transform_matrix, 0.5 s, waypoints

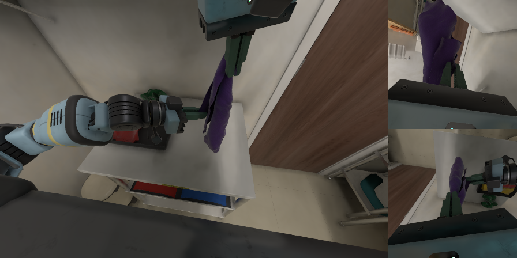R 433 -27 405, 25 -8 -96, -31 94 -16, 2. L 475 32 243, 47 -83 -31, 87 50 0, 8. Base. Head 8 50. Camera 177 11 518, 64 9 -76, 15 -99 0
right matrix: -0.917 -0.311 0.251 0.433 -0.340 0.937 -0.079 -0.027 -0.210 -0.158 -0.965 0.405; gripper: 0.002
left matrix: -0.152 0.868 0.472 0.475 0.269 0.496 -0.825 0.032 -0.951 0.001 -0.309 0.243; gripper: 0.008
base: 0.000 0.000 0.000
head: 0.146 0.867

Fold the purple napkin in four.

right matrix: -0.910 -0.328 0.252 0.432 -0.356 0.931 -0.075 -0.028 -0.210 -0.158 -0.965 0.404; gripper: 0.000
left matrix: -0.154 0.868 0.472 0.474 0.277 0.496 -0.823 0.034 -0.949 0.004 -0.317 0.245; gripper: 0.003
